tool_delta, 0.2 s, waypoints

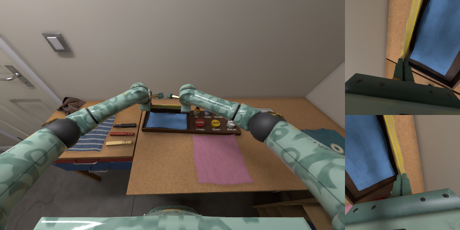R 72 487 505, 2 83 55, 3 -55 83, 2. L -138 489 515, 2 84 55, -4 55 -84, 3. Base. Head 0 49. Camera 592, 0 75 66, 100 0 0

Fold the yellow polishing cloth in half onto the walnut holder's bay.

R499485500500500500501 L500514501500500500501 B500500500
